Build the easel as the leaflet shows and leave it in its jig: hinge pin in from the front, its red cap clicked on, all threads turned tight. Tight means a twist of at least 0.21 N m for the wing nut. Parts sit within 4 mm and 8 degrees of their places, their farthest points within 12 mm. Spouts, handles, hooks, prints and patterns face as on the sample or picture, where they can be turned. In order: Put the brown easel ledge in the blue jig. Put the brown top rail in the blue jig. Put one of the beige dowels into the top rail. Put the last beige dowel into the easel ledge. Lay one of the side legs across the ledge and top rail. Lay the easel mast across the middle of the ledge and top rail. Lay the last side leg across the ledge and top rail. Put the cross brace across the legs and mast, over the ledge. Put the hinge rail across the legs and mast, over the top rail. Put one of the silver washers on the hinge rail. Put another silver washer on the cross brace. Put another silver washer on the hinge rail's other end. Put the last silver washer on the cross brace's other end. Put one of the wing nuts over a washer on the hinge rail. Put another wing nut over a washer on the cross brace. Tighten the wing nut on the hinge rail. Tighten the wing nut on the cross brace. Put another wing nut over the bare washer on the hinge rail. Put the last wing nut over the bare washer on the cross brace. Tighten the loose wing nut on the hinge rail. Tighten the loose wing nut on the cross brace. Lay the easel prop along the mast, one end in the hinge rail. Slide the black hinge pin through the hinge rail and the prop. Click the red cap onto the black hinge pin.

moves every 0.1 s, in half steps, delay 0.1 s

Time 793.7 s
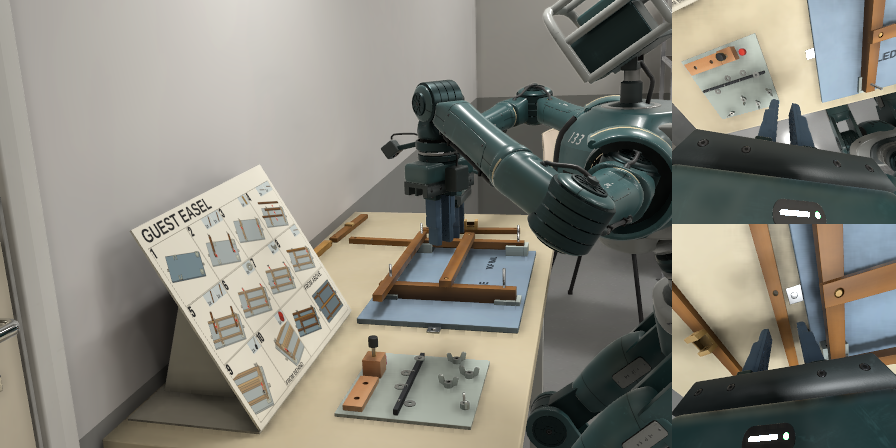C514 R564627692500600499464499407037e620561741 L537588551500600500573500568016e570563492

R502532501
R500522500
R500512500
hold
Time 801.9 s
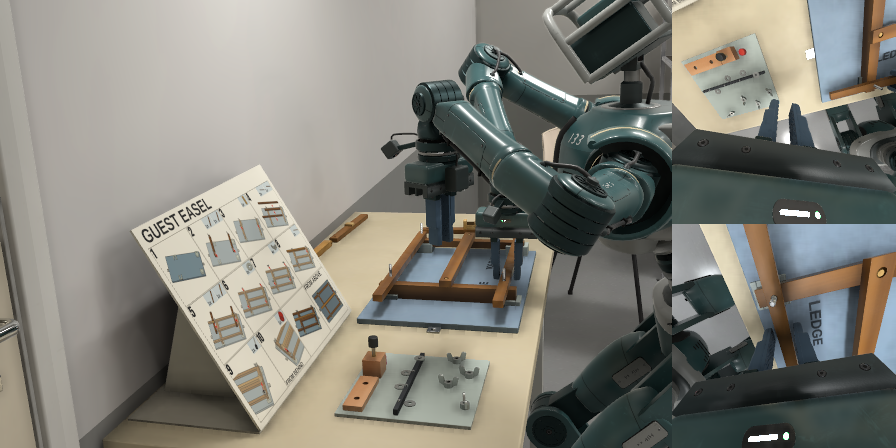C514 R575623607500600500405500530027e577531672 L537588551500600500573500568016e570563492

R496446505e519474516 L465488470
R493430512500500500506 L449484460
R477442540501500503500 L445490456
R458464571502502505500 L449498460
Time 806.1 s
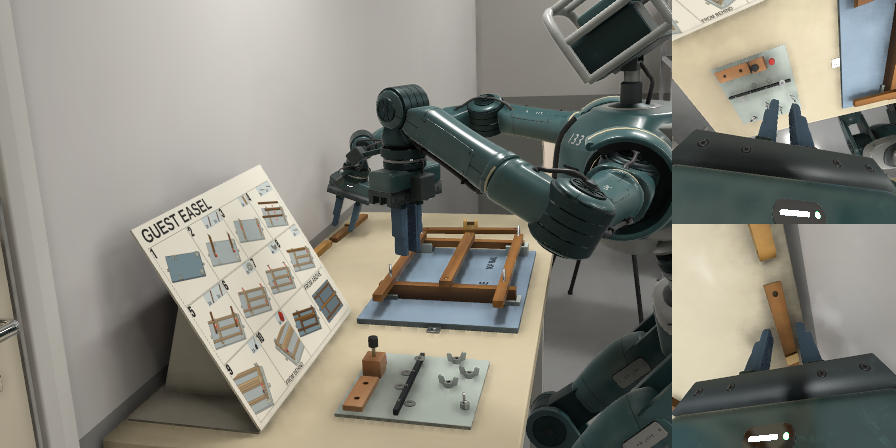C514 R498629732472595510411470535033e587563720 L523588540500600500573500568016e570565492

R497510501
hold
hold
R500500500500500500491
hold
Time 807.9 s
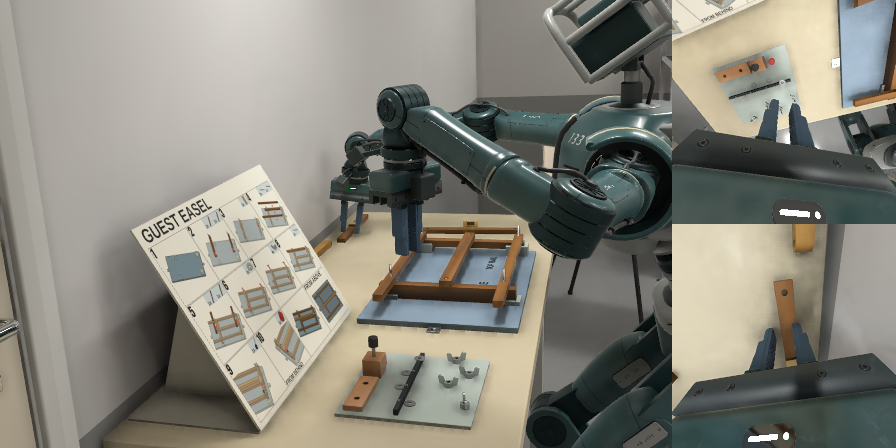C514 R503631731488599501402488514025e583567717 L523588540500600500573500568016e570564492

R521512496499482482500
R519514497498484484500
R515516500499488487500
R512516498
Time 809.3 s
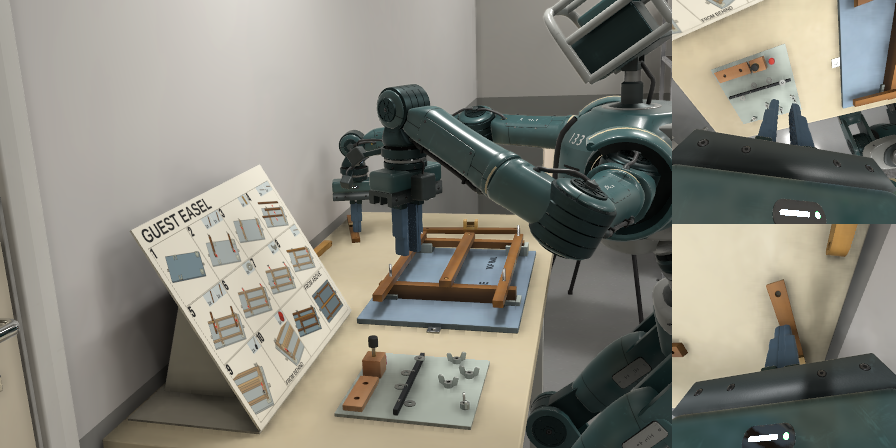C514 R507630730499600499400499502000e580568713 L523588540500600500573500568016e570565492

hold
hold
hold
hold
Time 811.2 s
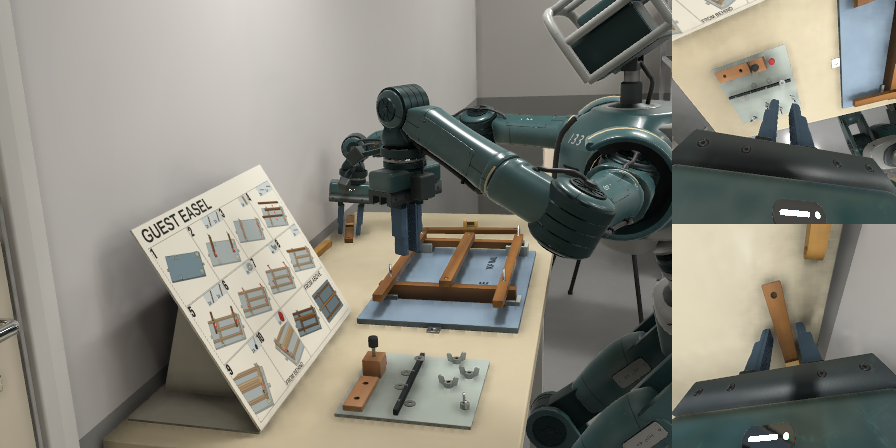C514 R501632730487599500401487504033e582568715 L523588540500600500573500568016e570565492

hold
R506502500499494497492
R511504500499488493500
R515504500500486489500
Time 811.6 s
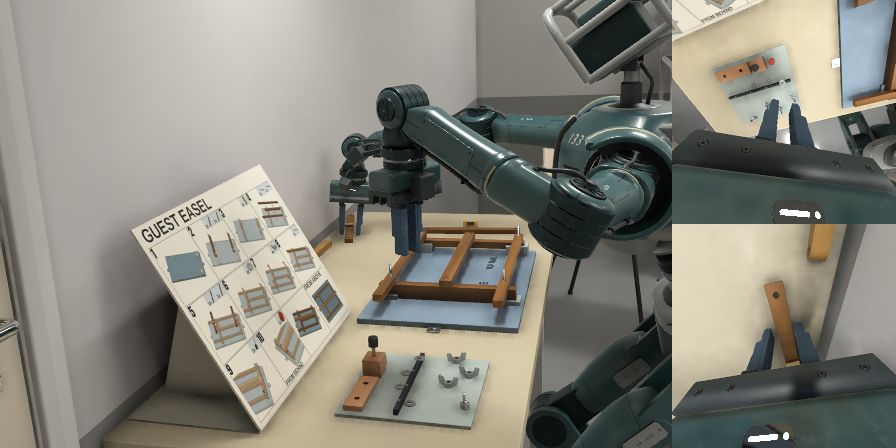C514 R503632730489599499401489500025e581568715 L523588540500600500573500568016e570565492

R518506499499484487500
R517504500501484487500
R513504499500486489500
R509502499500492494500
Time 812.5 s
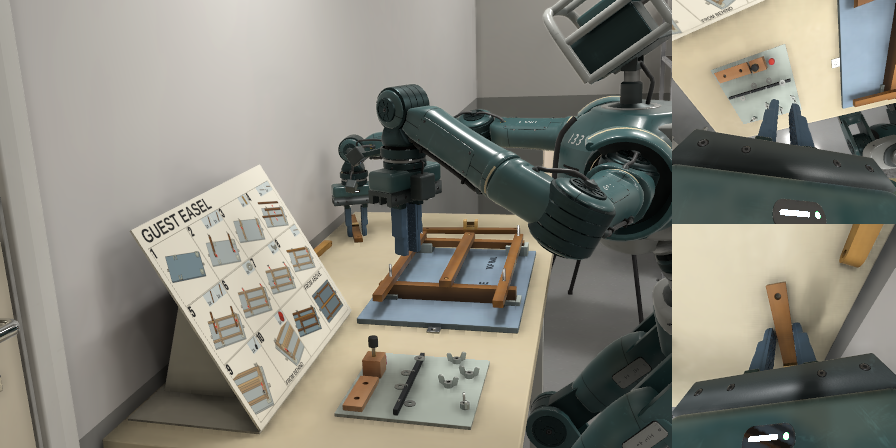C514 R506633730499600498401499488025e579570712 L523588540500600500573500568016e570565492

hold
hold
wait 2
R500488500
R501472498
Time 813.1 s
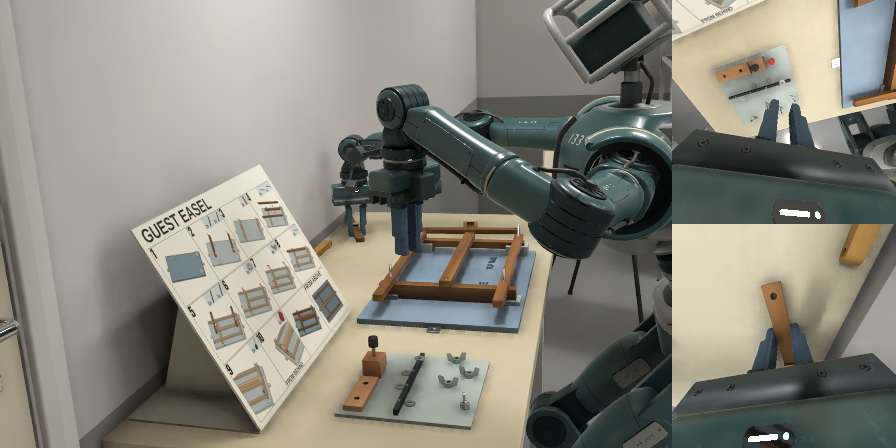C514 R506632730499600498401499488020e579570712 L523588540500600500573500568016e570565492

R502448496
R503432486500496500500
R514442460500490500500e524444525
R526460435501484498500
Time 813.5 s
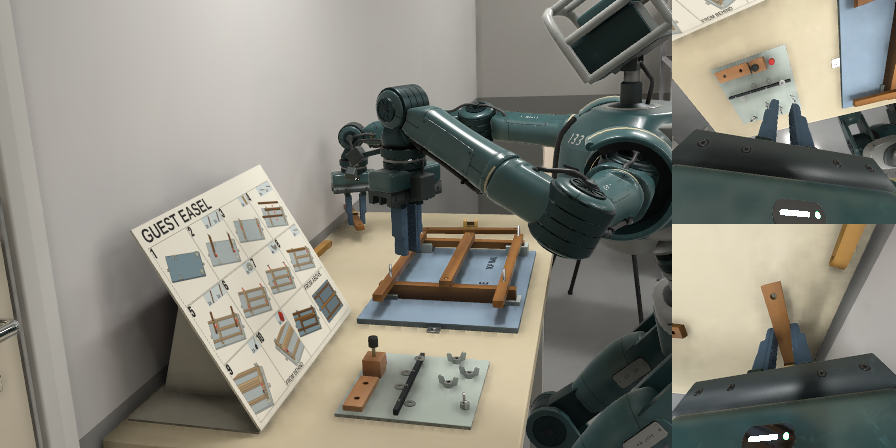C514 R507621728499600498401498486020e582561715 L523588540500600500573500568016e570564492

R534476417501478498500
R536484407500476500500
R538486401498476499500
R538486401498476499500
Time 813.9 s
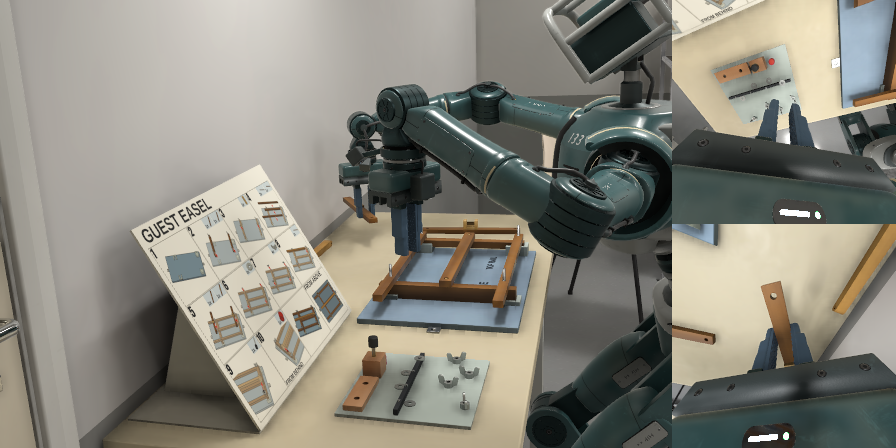C514 R515617709499600499404499470020e589553721 L523588540500600500573500568016e570564492

R538486401500476500500
R539486399500474500500
R538486401498474499500
R538488401498476499500e494476483
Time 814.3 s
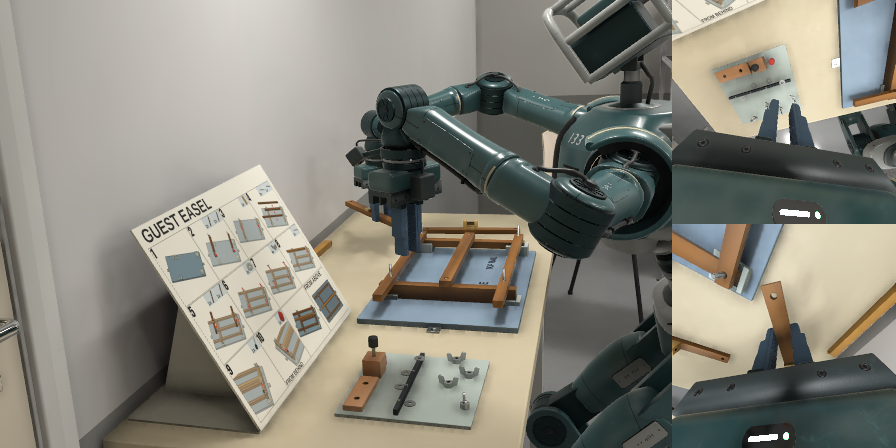C514 R524613686500600499413499451020e591548720 L523588540500600500573500568016e570564492

R539488399500476500500
R539486399500474500500
R538486401500474500500
R537486403498476499500
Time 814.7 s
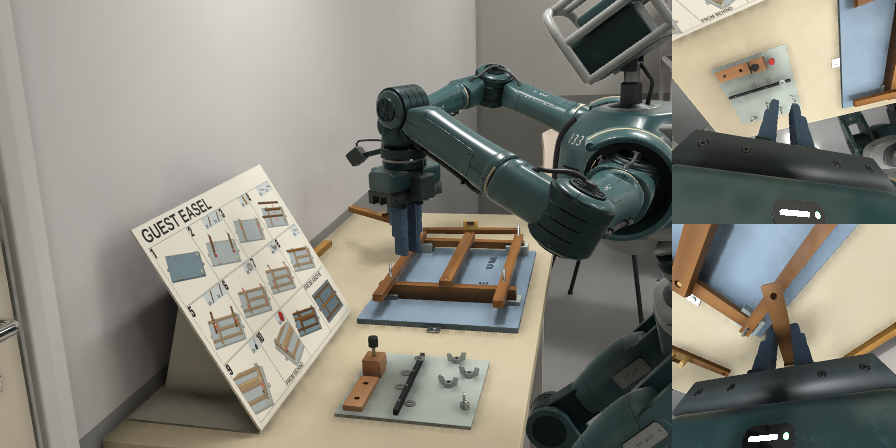C514 R533611665500600499423499436020e588544715 L523588540500600500573500568016e570565492

R538486401498476499500
R538486401500476500500e476478453
R538486401500476500500
R538486401500476500500
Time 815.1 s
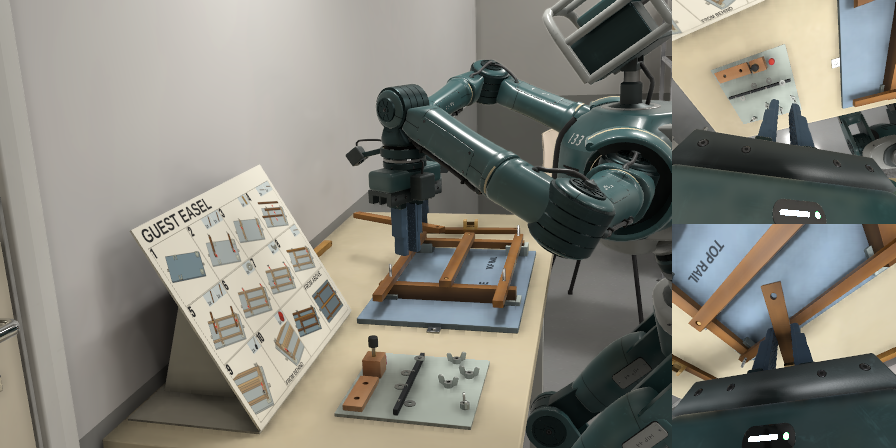C514 R540608646500600500434500425020e583540705 L523588540500600500573500568016e570564492

R540488402500474500500
R540486402500474500500
R538486401500476500500
R538486401500476500500e481486425
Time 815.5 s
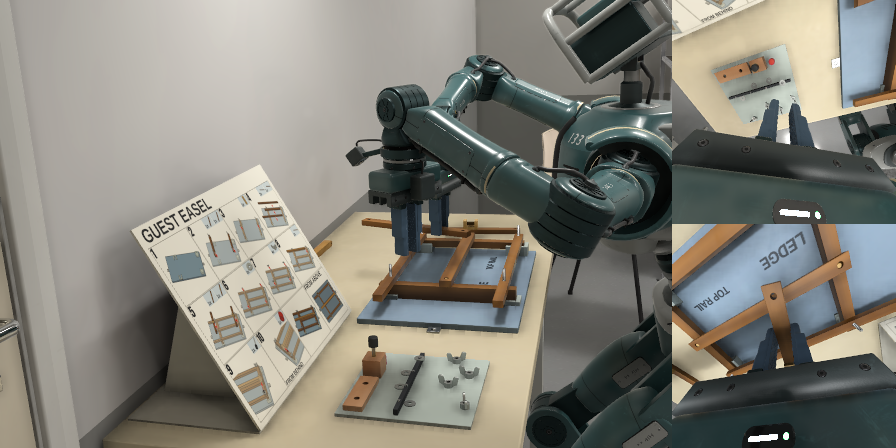C514 R550605622500600500452500413020e577538691 L523588540500600500573500568016e570564492

R537486403500476500500e486486423
R540488402498476499500e487492421
R533510419498480499500
R523534444500486500500
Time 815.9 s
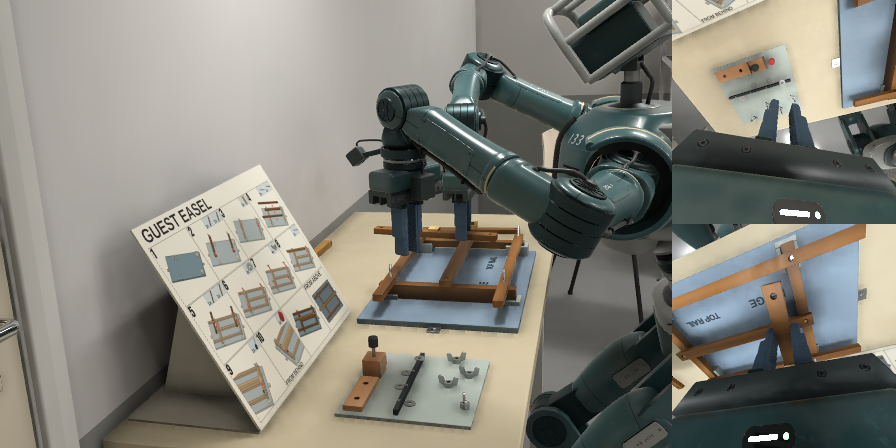C514 R558604603500600500467500406020e574536675 L523588540500600500573500568016e570564492

R512540470500492500500
R503530488
R501516498
R500510500
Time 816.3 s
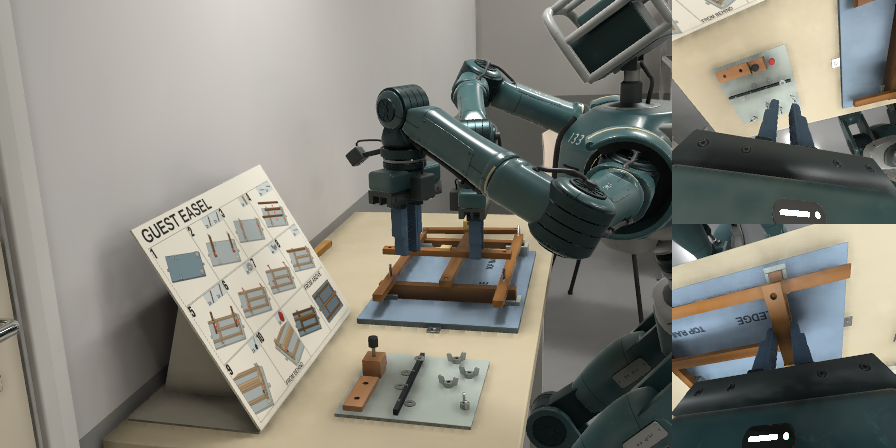C514 R560610599501600500470501405020e572539671 L523588540500600500573500568016e570564492

R499506502499500502500
hold
hold
R500500500
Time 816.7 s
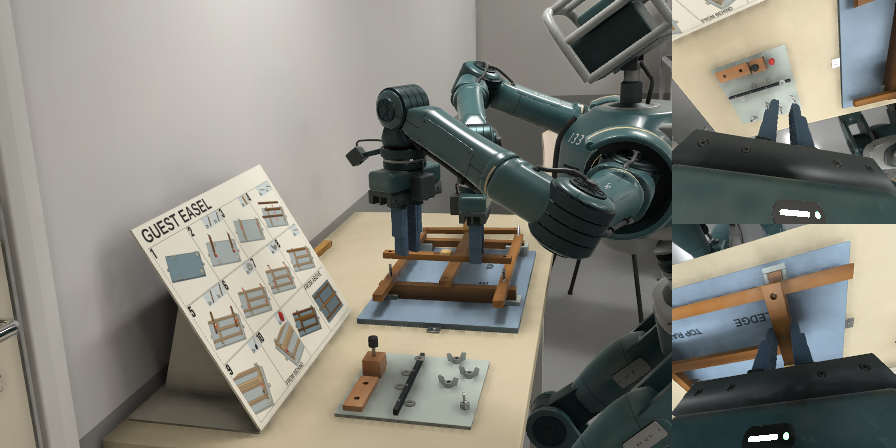C514 R560611599500600500470500405020e572539671 L523588540500600500573500568016e570564492

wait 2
R498506499
R499510497499500497500
R499510497
R500508500
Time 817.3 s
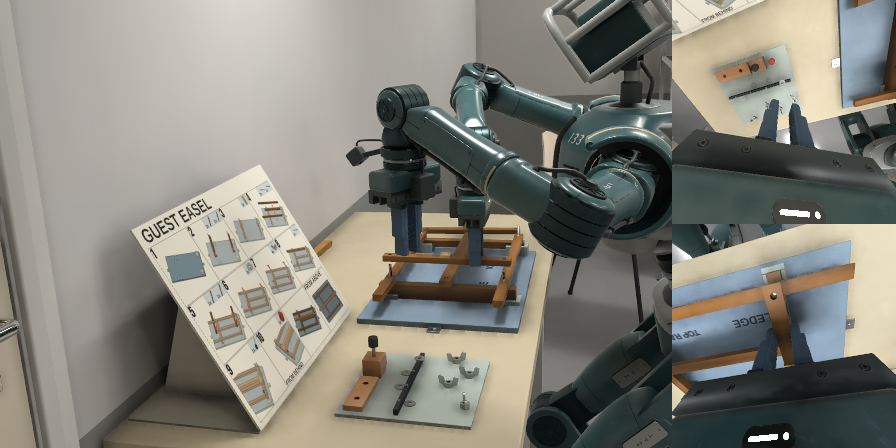C514 R560613599501600499470500405020e572541671 L523588540500600500573500568016e570564492

R500508500
R500508500
R500508500
R500508500
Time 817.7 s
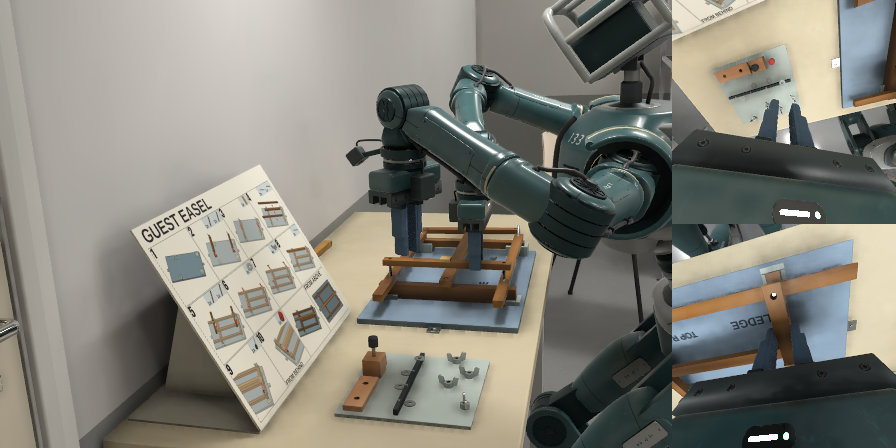C514 R560615599501600499470500405020e571542671 L523588540500600500573500568016e570564492

hold
hold
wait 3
R500506500
R500512500
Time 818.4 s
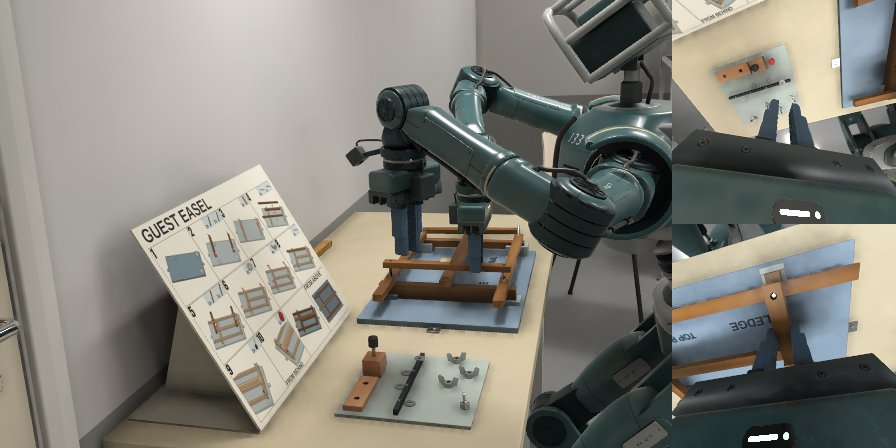C514 R560615599501600499470500405020e571542671 L523588540500600500573500568016e570564492

R500516500
R500516500
R500514500
R500510500499500502500
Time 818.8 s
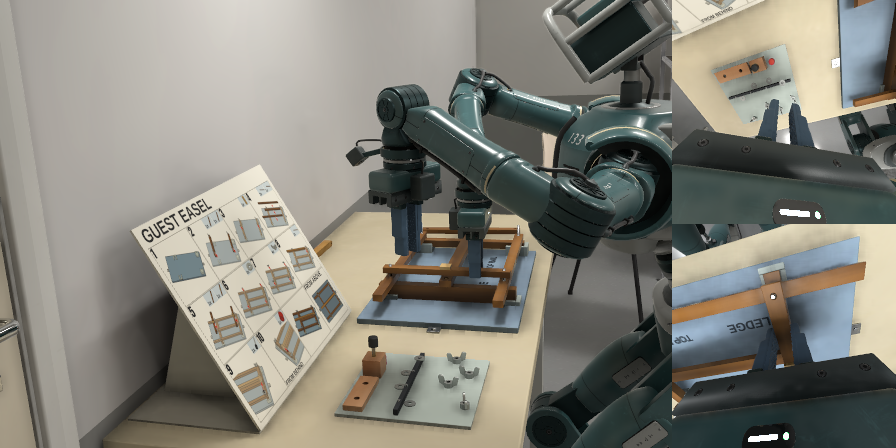C514 R560619599501600499470500405020e570544670 L523588540500600500573500568016e570564492

R500506500
hold
hold
hold
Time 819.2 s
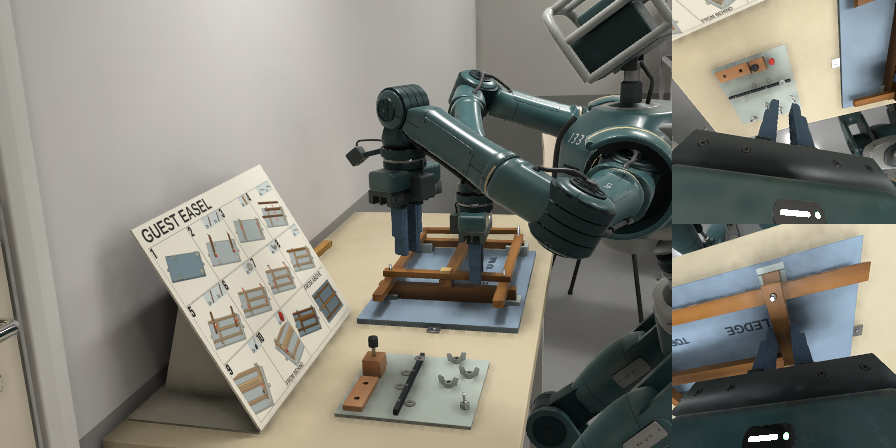C514 R560620599500600499470499405020e570544670 L523588540500600500573500568016e570564492

R500500500500500500510
hold
hold
hold
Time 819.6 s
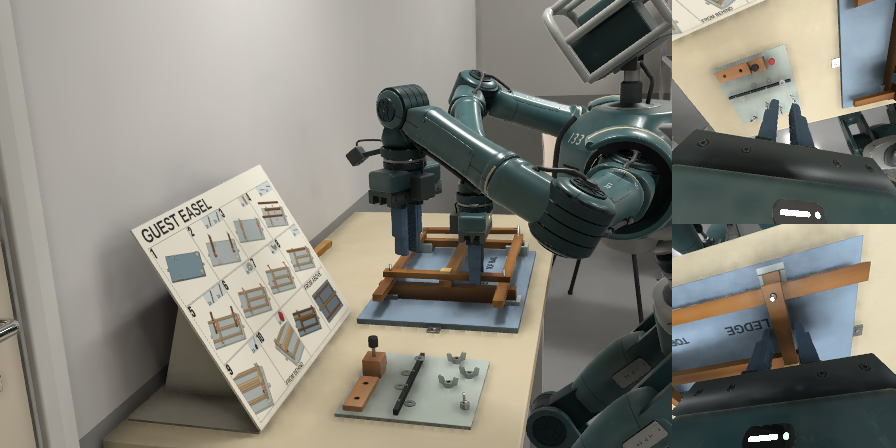C514 R560620599500600499470499405030e570544670 L523588540500600500573500568016e570564492

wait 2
R500486500
R499470502
R500452515500510500500
R502444533500524500509e519462532
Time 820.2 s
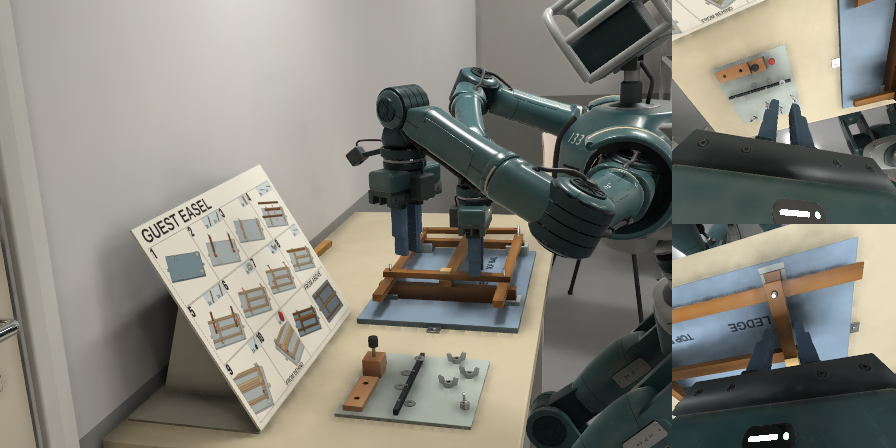C514 R560614600500600499468499405030e572541672 L523588540500600500573500568016e570564492

R501462565500546500500e526460558
R503488594500566500500e532466580
R503502609501576498500e536474591
R503504609501576498500e542478588
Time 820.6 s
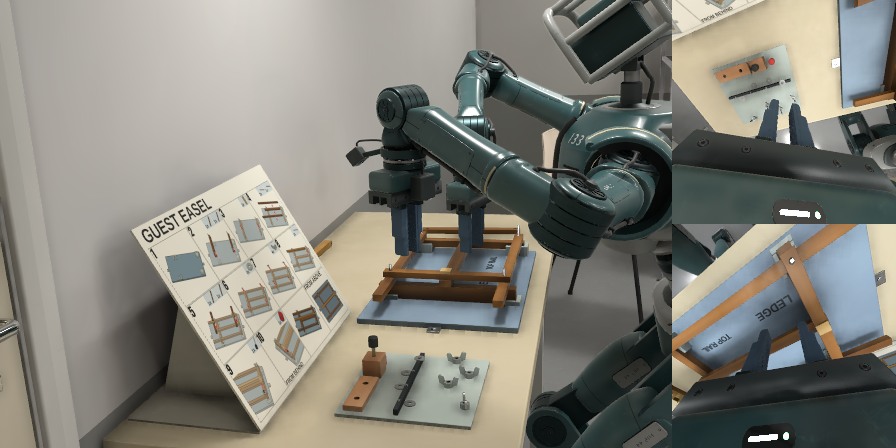C514 R560610618500600499431499428039e578534688 L523588540500600500573500568016e570565492

R503504609500576500500e547480586
R505504610500578500500e553482582
R504504612503578499500e559486578
R503504609503576499500e561492573
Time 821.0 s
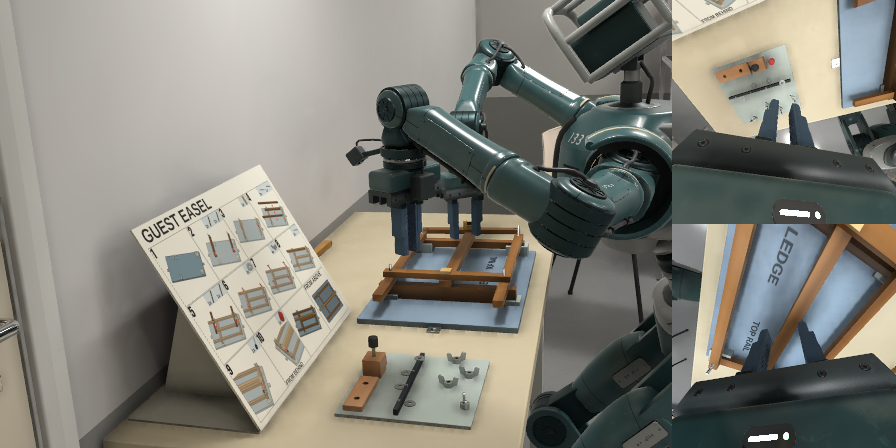C514 R561611644500600499401500484039e590530706 L523588540500600500573500568016e570565492

R503504609502576501500e564494570
R503502609500578500500e568498567
R505504610500578500500e569502558
R504504612503576499500e569512558
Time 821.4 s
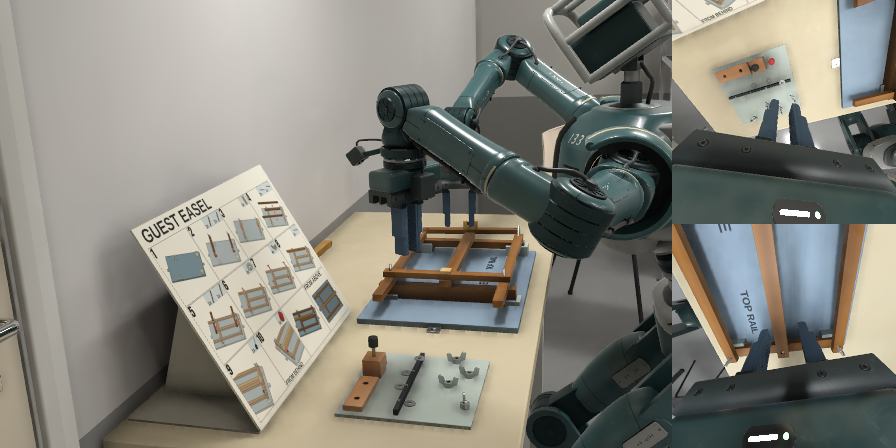C514 R561611668500600499409500541039e604530721 L523588540500600500573500568016e570565492

R503504609503576499500e563542567
R503504609503578499500e563558569
R505506610503576499500e564562561
R505504610502576501500e565556548
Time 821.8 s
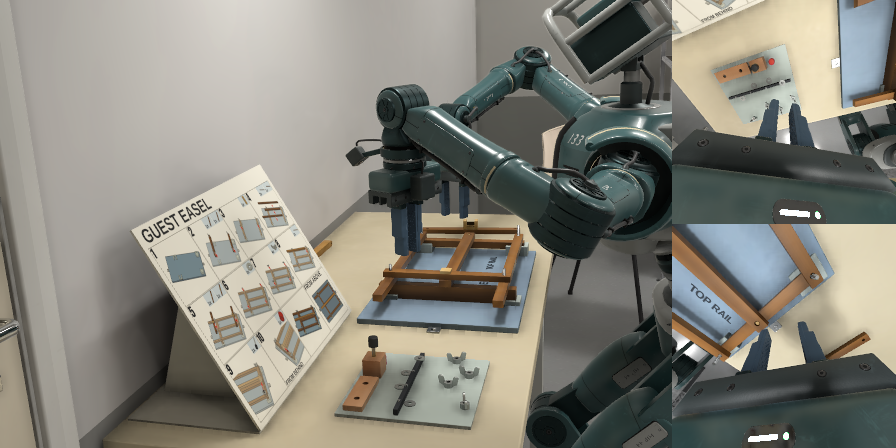C514 R562612688500600500439500580039e618541735 L523588540500600500573500568016e570565492

R503502609502576501500e561554540
R504504612501578498500
R503504609501578498500e549540522
R503508603502574501500e541538517
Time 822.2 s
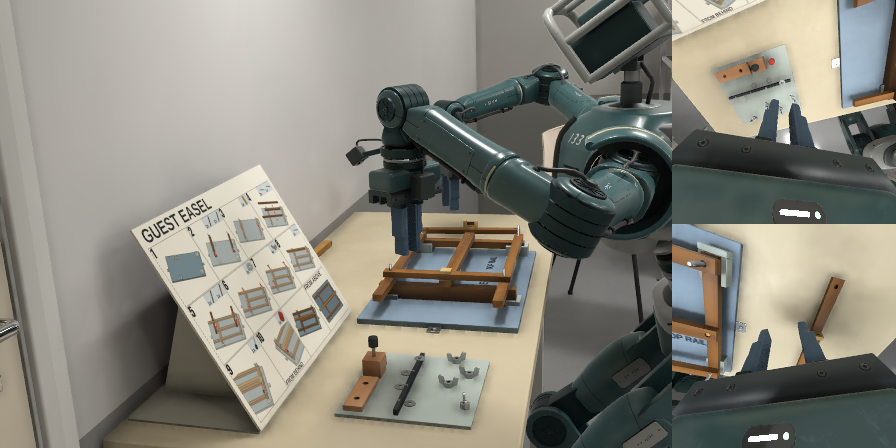C514 R562613712500600499493501600039e631551742 L523588540500600500573500568016e570565492

R503530581502556501500
R503552555503536499500
R500554526503518499500
R499538508e498522504
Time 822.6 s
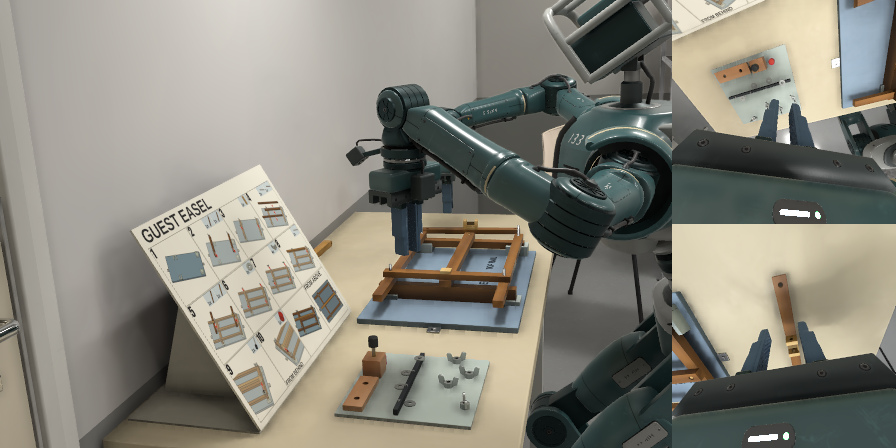C514 R563621724501600500523500597039e634556744 L523588540500600500573500568016e570564492

R500518500e503516503
Re499508502
hold
hold
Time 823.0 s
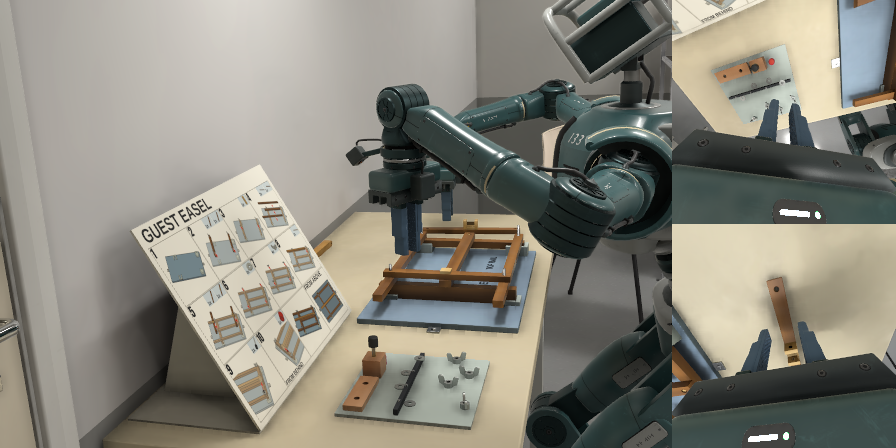C514 R563624724500600500524500597039e634559744 L523588540500600500573500568016e571564492

hold
hold
R500508500499500502500
R499520502
R499532502
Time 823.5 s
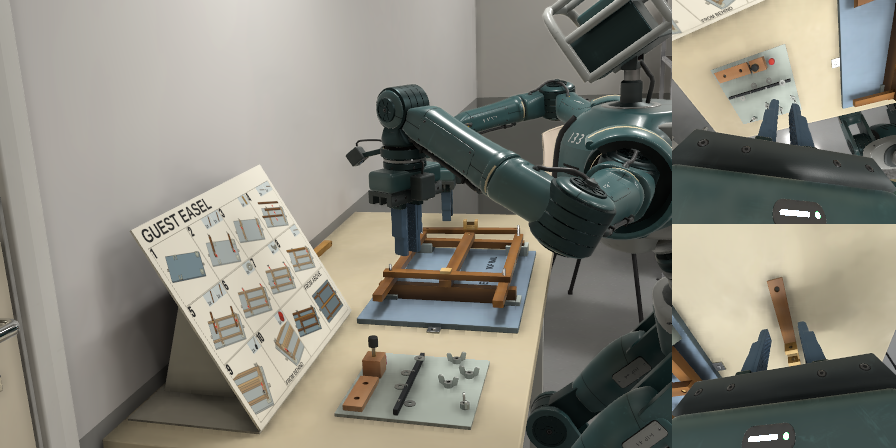C514 R563626724500600500524500597039e635560744 L523588540500600500573500568016e571564491

R499536502497500501500
R499532502
R501524503500500500500
R500512500
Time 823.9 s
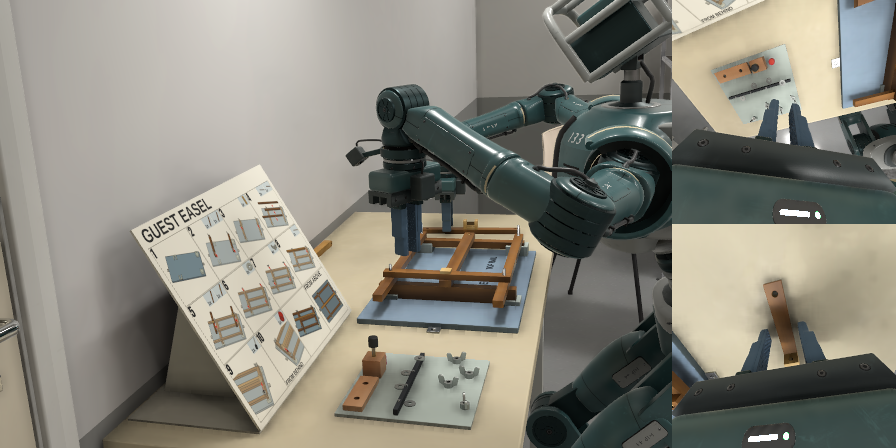C514 R563632725499600499524501597039e634561744 L523588540500600500573500568016e571564491

hold
hold
R500500500500500500461
hold
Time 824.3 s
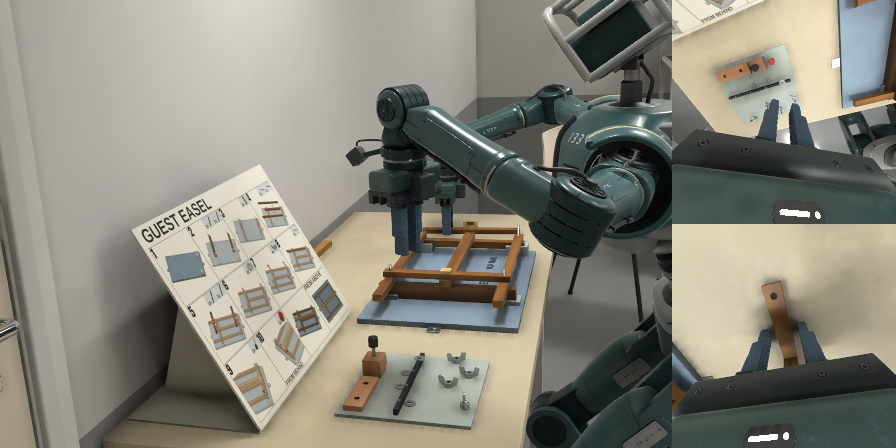C514 R563633725499600499524501597038e634562744 L523588540500600500573500568016e571564491

hold
hold
hold
hold
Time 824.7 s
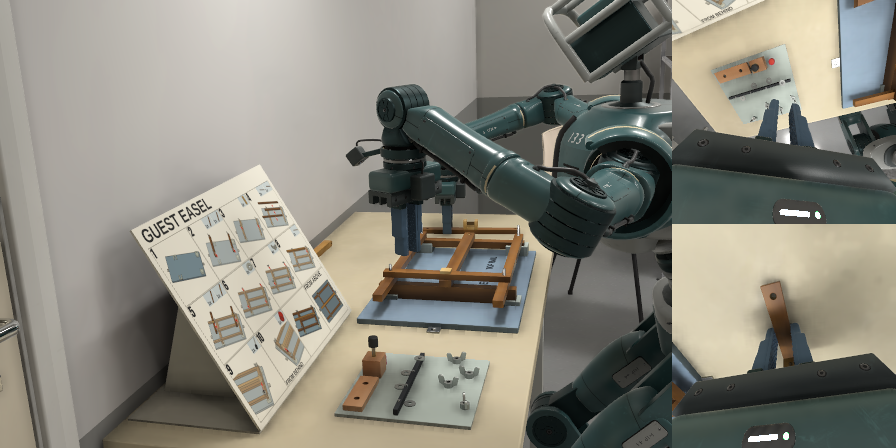C514 R563633725499600499524501597020e634562744 L523588540500600500573500568016e571564491

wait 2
R500488500
R499472497
R498452488
R495440474
R488440445500502500500e480470492
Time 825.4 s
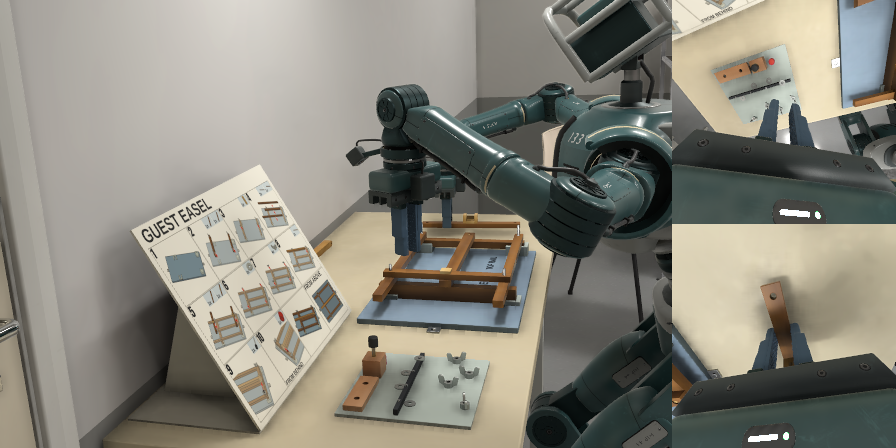C514 R562624722499600499523501597020e634559744 L523588540500600500573500568016e571564492

R483450420500504500500e460462486
R481456408
R482458406500504500500
R484460407
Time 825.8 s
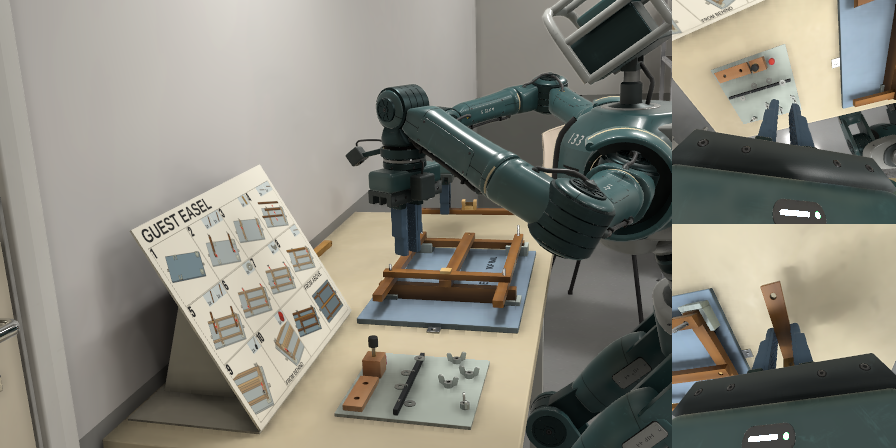C514 R559615707499600500525500597020e624552741 L523588540500600500573500568016e570565492

R482458406500504500500
R482458406500504500500e442456463
R482462411
R486492427498502499500
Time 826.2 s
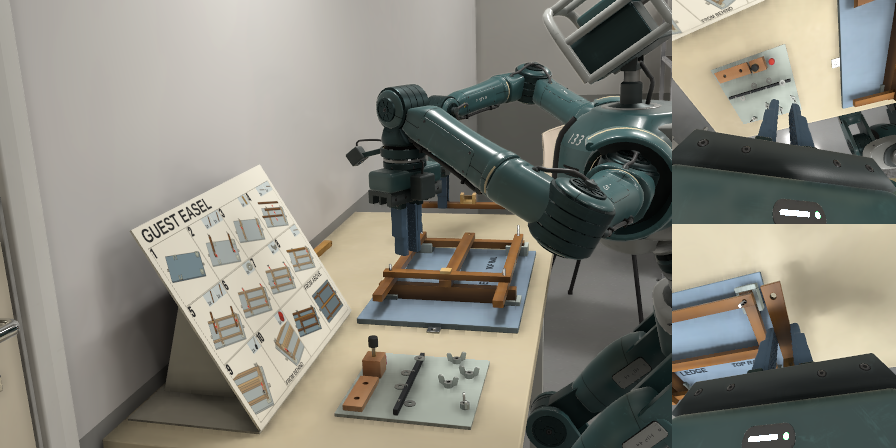C514 R555605684500600501528500596020e612543733 L523588540500600500573500568016e570565492

R491522449498502499500
R495532474
R499524493
R500514500
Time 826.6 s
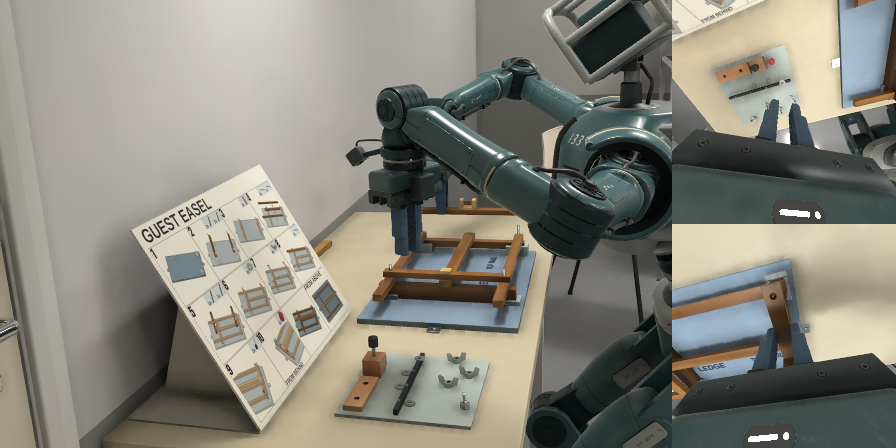C514 R554609677500600500529500596020e606544730 L523588540500600500573500568016e570565492

R500510500
R500506500
hold
hold
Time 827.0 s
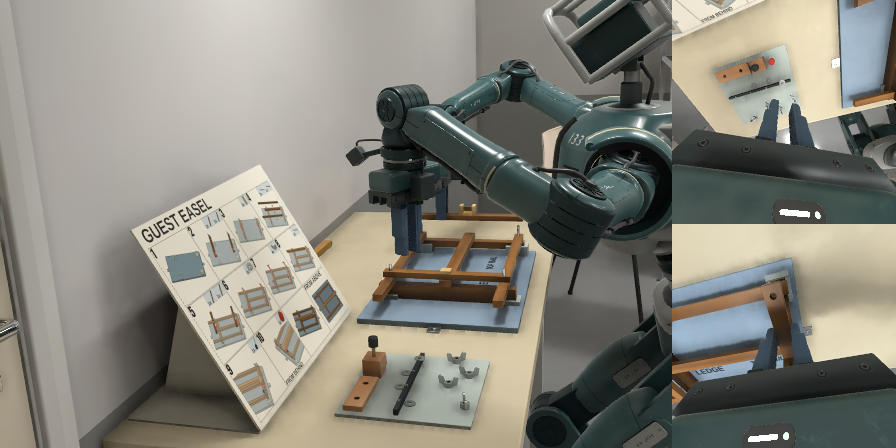C514 R554611677500600500529500596020e606544730 L523588540500600500573500568016e570565492

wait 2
R504508502499502497500
R506514502
R504514502499502497500
R502512501
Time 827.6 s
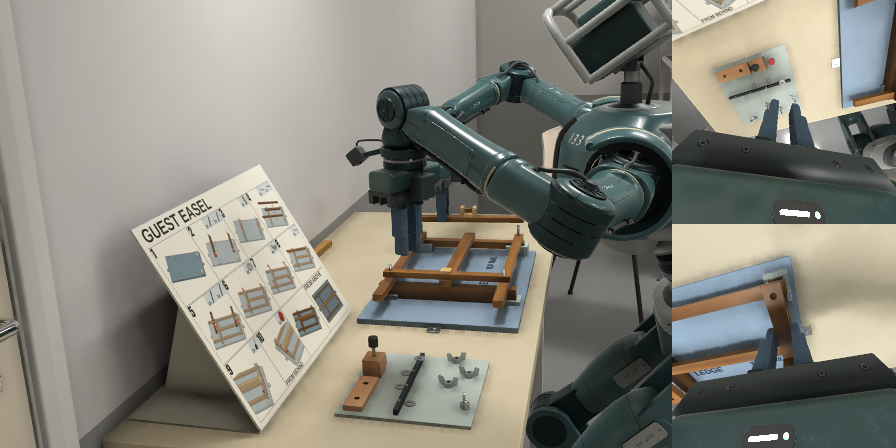C514 R555613678501600499530500595020e606545731 L523588540500600500573500568016e570565492

R500510500
R500510500
R500508500
R500508500
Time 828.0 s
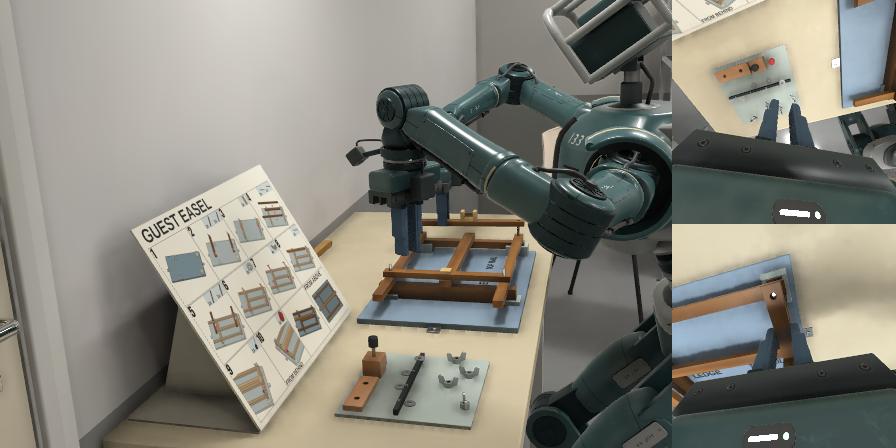C514 R555615678502600499531500595020e605546731 L523588540500600500573500568016e570565492

hold
hold
hold
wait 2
R500506500
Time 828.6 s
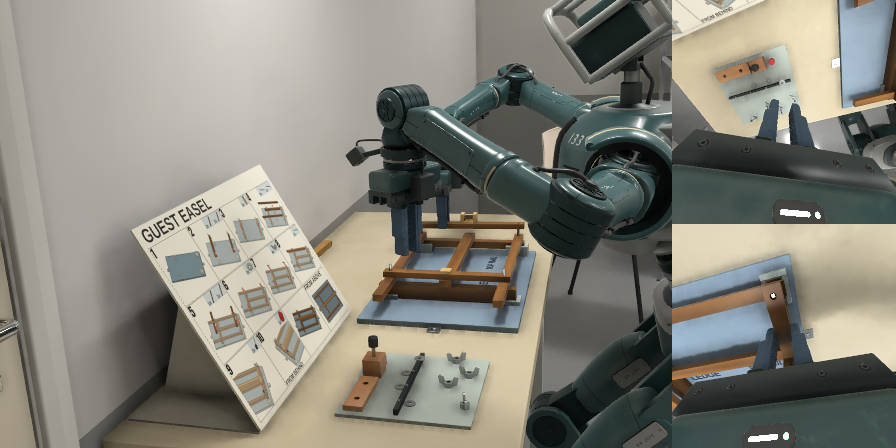C514 R555616678502600499531500595020e605547731 L523588540500600500573500568016e570565492

R500512500
R500516500
R500516500
R500514500
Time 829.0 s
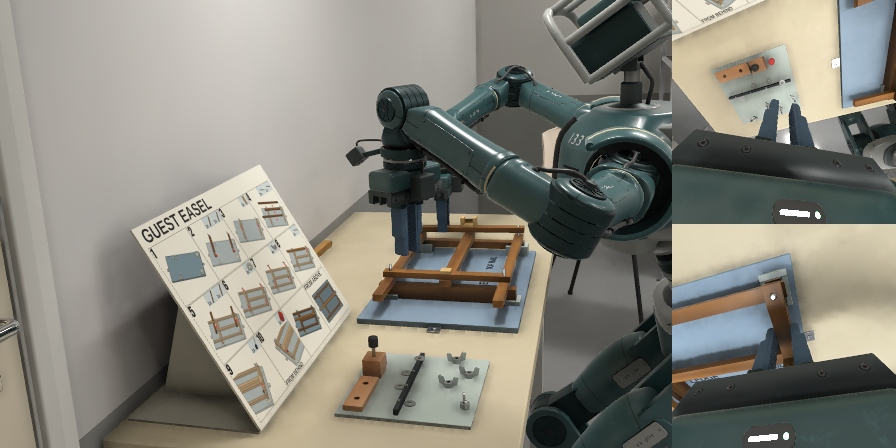C514 R555619678502600499531500595020e605548731 L523588540500600500573500568016e570565492

R500510500
hold
R502506501498500499500
hold
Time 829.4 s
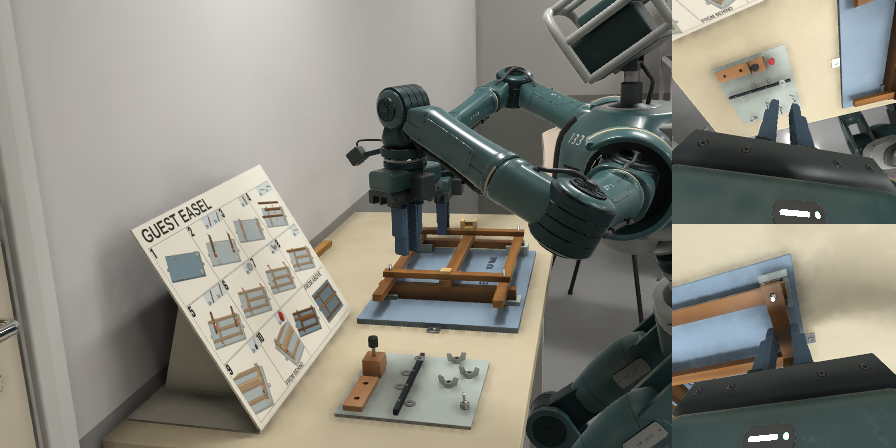C514 R555620678501600499531501595020e605548731 L523588540500600500573500568016e570565492

hold
R502506501501500498510
hold
hold
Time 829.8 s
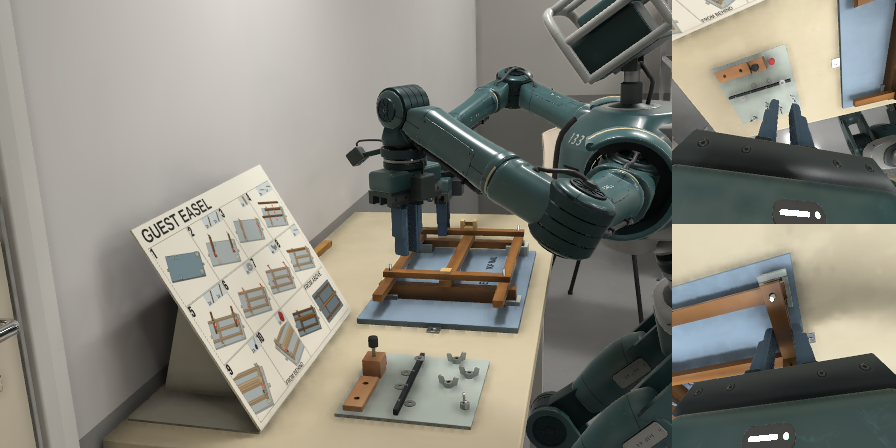C514 R555620678501600499531500595030e604548731 L523588540500600500573500568016e570565492

hold
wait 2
R500490500
R500478500
R498460499
